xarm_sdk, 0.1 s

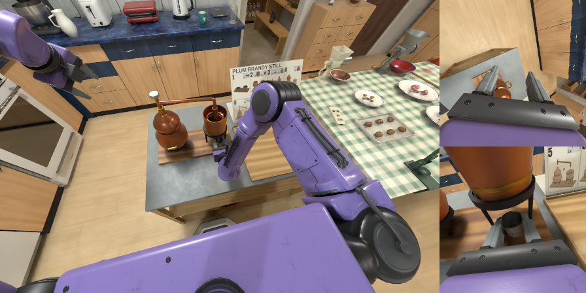R 534 -112 818, 94 -2 -35, -2 -100 1, 39. L 622 299 1156, 52 2 -86, 76 -47 45, 60. Base. Camera 118 -16 1449, 52 -12 -84, -23 -97 0
right.set_servo_cartesian([534.2, -112.4, 818.5, 178.9, -69.6, 0.0])
right.set_gripper_position(356)
left.set_servo_cartesian([621.9, 298.9, 1156.2, 152.5, -14.9, 66.0])
left.set_gripper_position(542)
base.move(0.0, 0.0, 0.0)

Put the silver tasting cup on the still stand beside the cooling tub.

right.set_servo_cartesian([535.8, -104.2, 815.8, 179.1, -69.5, 0.1])
right.set_gripper_position(0)
left.set_servo_cartesian([621.8, 299.1, 1156.1, 152.5, -14.9, 66.0])
